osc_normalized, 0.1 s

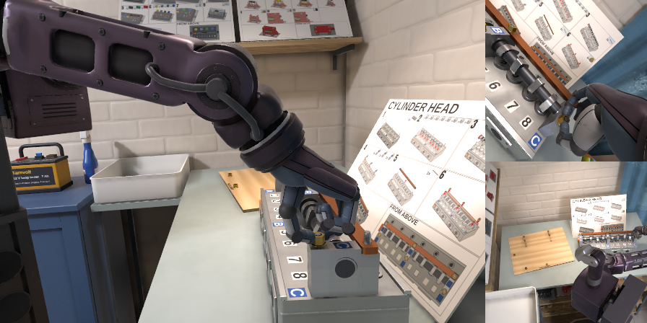R 78 -658 131, 0 1 -100, 77 -64 -1, 3, tips 13 28 91, 18 49 92, 5 38 58, -8 33 53, -18 33 48. Base. Camera -214 -808 294, 74 64 -21, 65 -76 -5

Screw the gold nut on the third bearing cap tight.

[0.000, 0.000, 0.000, 0.000, 0.000, 0.000, 1.00, 0.006, 0.000, -0.001, 0.000, 0.000, 0.000, 0.000, 0.000, 0.000, 0.000, 0.000, 0.000, 0.000, 0.000, 0.000, 0.000, 0.000, 0.000]
